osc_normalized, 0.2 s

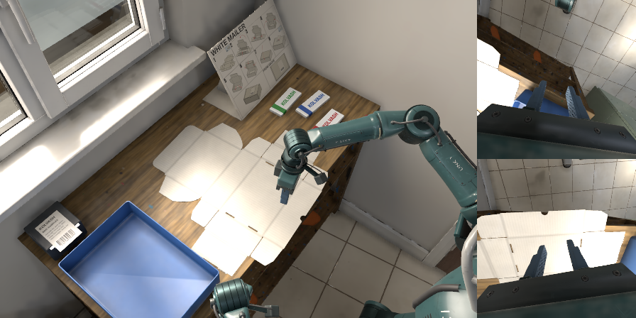R 558 -160 122, -1 10 -99, -11 99 10, 40. L 518 212 121, 2 -10 -100, -10 99 -10, 40. Base. Camera 364 474 1185, 29 -51 -81, -88 -48 0

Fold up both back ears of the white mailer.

[0.000, 0.000, 0.000, 0.000, 0.000, 0.000, 0.27, 0.000, 0.000, 0.000, 0.000, 0.000, 0.000, 0.28, 0.338, -0.131, -0.074]
